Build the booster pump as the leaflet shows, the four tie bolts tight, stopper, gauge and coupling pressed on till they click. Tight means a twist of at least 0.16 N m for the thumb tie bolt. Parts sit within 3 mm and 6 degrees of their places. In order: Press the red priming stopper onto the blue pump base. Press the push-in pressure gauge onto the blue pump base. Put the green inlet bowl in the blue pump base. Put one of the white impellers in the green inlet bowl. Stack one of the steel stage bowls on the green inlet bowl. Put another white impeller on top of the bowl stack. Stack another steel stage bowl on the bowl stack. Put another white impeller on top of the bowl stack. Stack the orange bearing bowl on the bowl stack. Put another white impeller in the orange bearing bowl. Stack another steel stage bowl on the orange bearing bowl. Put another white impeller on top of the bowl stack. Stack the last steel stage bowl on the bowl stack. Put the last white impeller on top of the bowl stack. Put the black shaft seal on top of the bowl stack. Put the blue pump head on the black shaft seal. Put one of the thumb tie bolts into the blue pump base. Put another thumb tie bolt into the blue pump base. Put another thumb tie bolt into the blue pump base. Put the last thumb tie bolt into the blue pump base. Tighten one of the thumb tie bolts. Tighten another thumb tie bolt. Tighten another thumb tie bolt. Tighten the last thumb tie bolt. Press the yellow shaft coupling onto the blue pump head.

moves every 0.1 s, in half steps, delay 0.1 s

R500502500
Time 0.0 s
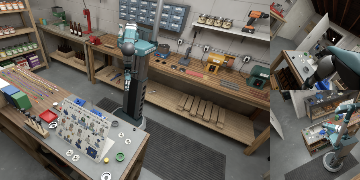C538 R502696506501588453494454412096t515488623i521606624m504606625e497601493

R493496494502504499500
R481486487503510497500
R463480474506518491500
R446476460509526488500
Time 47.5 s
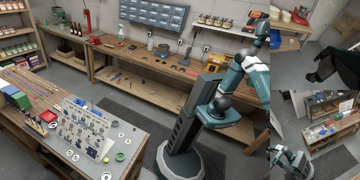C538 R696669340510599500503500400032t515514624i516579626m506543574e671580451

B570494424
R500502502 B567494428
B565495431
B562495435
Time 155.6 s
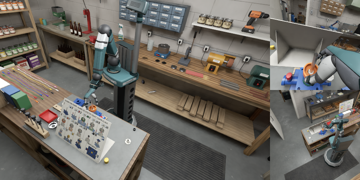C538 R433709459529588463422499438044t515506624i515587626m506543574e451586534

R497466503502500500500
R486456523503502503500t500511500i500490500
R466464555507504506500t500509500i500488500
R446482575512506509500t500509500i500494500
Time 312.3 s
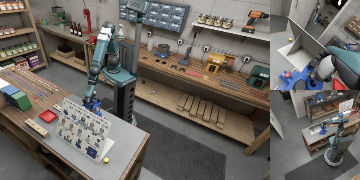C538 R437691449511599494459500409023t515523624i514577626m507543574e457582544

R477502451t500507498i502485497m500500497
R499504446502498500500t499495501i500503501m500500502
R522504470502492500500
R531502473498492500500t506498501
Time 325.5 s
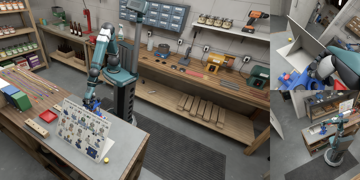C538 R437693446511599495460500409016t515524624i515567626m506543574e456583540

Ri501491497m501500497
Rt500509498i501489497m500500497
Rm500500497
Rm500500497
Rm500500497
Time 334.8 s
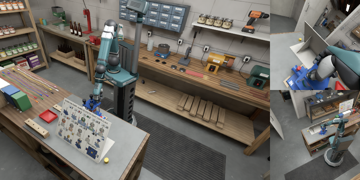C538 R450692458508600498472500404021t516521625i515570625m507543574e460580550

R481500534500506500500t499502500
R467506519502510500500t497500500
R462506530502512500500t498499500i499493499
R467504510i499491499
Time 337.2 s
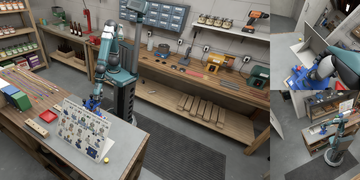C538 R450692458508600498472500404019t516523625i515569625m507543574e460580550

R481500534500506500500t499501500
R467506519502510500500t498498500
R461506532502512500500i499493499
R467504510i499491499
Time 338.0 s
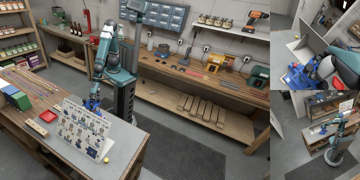C538 R443692459508600498467501406021t511519624i515566625m507543574e459580552

R534502471498490500500t506506500
R528504495500494500500t506508500i500502500
R522502543t504512499
R504500559498502500500
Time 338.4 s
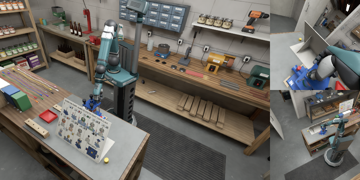C538 R450692458508600498473501404019t516523625i515569625m507543574e460580550

R481500534498506500500t499500500
R467504519502510500500
R461504532502512499500i499493499
R467504510t499498500i499491499
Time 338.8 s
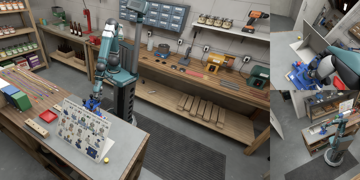C538 R446692465508600497468500405021t516525624i515578626m507543574e461579557

R475504459i500488499
R495504439502496500500i501491499
R519504466500492500500i501499500
R533500481498490500500t502503500i500502501
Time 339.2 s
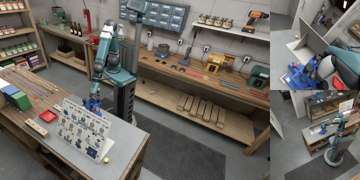C538 R443692459508600498467501405021t511519625i515566625m507543574e459580552

R534502471498490500500t506506500
R528504495t506508499
R524502543t505512499i500501500
R516500560498498500500t502508499
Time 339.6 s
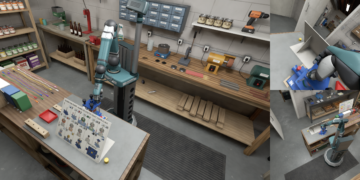C538 R450692458508600498472500404019t516523624i515569626m507543574e460580550

R508500533t499501500
Rt498498500
Rt498497500i500496499
Ri500497499
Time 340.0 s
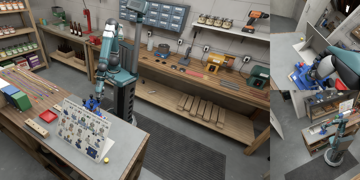C538 R451692464508600497473500404017t516525624i515572626m507543574e461579556

Ri500497499
R494502500500502500500i500495499
R479502503500506500500
R465502510500510500500
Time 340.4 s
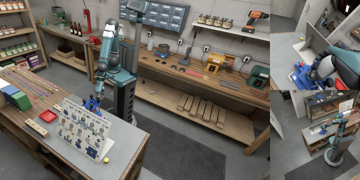C538 R451692464508600497472500404019t515524624i516571626m507543574e461579556

R459502525502512500500
R461504525502510500500i499491498
R468504486i499486498
R482502446i501487498
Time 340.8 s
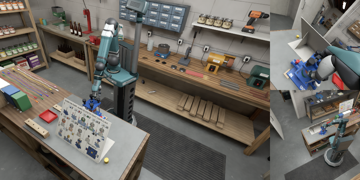C538 R444692467508600497466500406020t515524624i515573625m507543574e461579558

R506504452500496500500i500495499
R526502478500492500500i500502500
R534500478498490500500t504505500i500505501
R532502477498492500500t506507500
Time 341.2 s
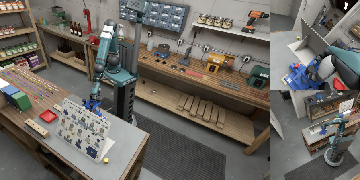C538 R446692459508600498470501405022t511518624i515566624m507543574e460580551

R527504517t506510500
R515502555t504511499
R491500551500504500500t501503499
R471502524500508500500t499499500
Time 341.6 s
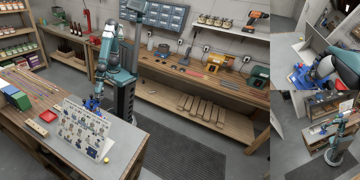C538 R450692464508600497472499404017t517526624i516572626m507543574e461579554

R463506524502510500500t498497500
R465504524502510500500i499492499
R471502485i500489499
R483504444i501488499
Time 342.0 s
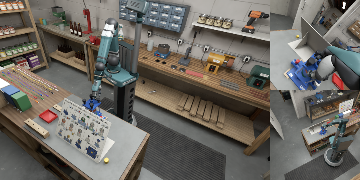C538 R444692467508600497466500406020t516524624i514574626m507543574e461579558

R506506450500496500500i500495499
R526502478500492500500i500501500
R534498478498490501500t504506500
R532502477498492500500t505508500i500503501
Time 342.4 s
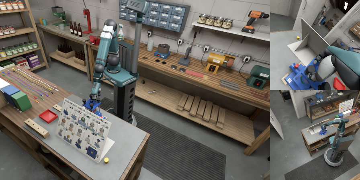C538 R446692459508600498470501405023t511518625i515567625m507543574e460580551

R527504517500494500500t505511499
R515502557500498500500t502511499
R491500551498504500500t500503500
R471502524500510500500t499498500
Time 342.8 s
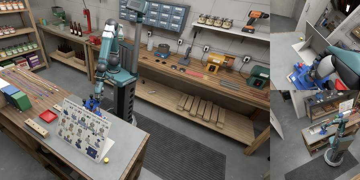C538 R450692464508600497472499404016t517527624i516573626m507543574e461579554

R464506522502512499500i499494499
R465504524502510500500i499491498
R471502485500506500500t499499500i500489498
R483502444500500500500i501488498
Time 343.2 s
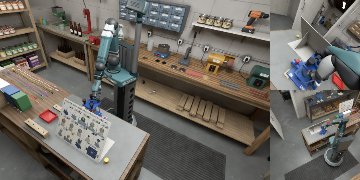C538 R444692467508600497466500406019t516524624i514573626m507543574e461579558

R506506450502496500500i500495499
R526504478500492500500i500501501
R534500478498490500500t504506500i500503501
R532502477498492500500t505507500i500503501
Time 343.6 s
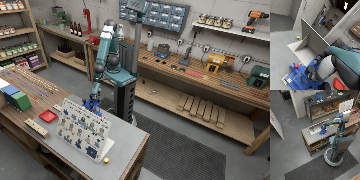C538 R446692459508600498470500405023t511518625i515568625m507543574e460580551

R527502517500494500500t506510499
R515500555500498500500t503511498
R492500549498504500500t501503499
R471502524500510500500t499499500
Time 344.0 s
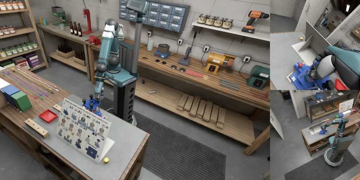C538 R450692464508600497472500404017t517526624i515572626m507543574e461579554

R463506524502512499500
R465504526502510500500i499492499
R471504485t499499500i500489498
R483504442500500500500i501489498
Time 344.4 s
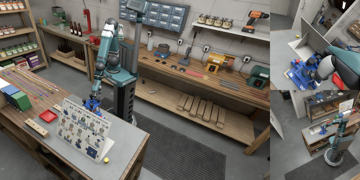C538 R444692467508600497466500406019t516525624i514573626m507543574e461579558

R506506450500496500500i500496499
R528502478500492500500i500501500
R534500478498490500500i500503501
R532502477500492500500t506507500
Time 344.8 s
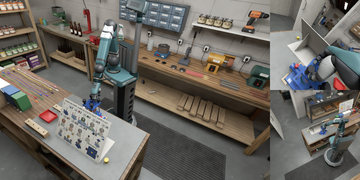C538 R446692459508600498470500405023t511518624i515568625m507543574e460580551

R527502517500494500500t506510500
R515502557498498500500t504511499
R491500551498504500500t501504500
R471502524500510500500t499499500
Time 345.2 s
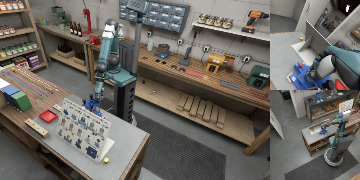C538 R450692464508600497472499404017t517526624i516572626m507543574e461579554

R462506521502512499500t498497500i499495499
R461504525502510499500i498493499
R468502486500506500500i499489498
R483502444500500500500i500489498
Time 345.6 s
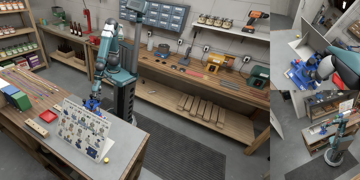C538 R444692467508600497466500406020t516524624i515574626m507543574e461579557

R506504450502496500500i500496499
R526502478500492500500i500501500
R534500478498490501500t503507500i500503501
R527504474498492500500t505508500
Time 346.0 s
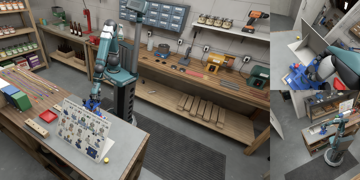C538 R446692459508600498470500405024t511517625i515568625m507543574e460580551

R505506505500500500500t505511499
R486506538498506500500t502512498
R487504536t499510498
hold
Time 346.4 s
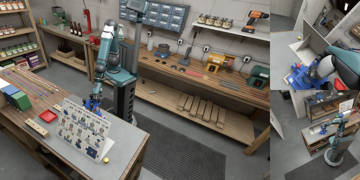C538 R447693462508600497469500405016t518526624i515570625m507543574e460580552

Rt498499500
Rt498497501
Rt499497501i500495500
hold
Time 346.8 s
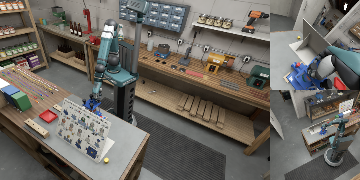C538 R447693462508600497469500405016t515526624i515570625m507543574e460579553

Ri500495500
Rt500503499i500498499
Rt500507498i501494498m500500498
Rt501511498i502491498m500500497
Rt500508499m500500497
Rm500500497
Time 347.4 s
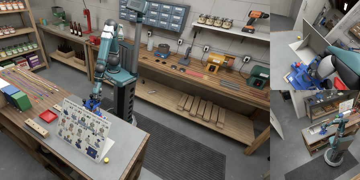C538 R446693462508600497469500405012t515528624i515566625m507543573e460580553

Rm500500497
Ri501491497m500500497
Rt501508498m500500497
Ri501490497m500500497
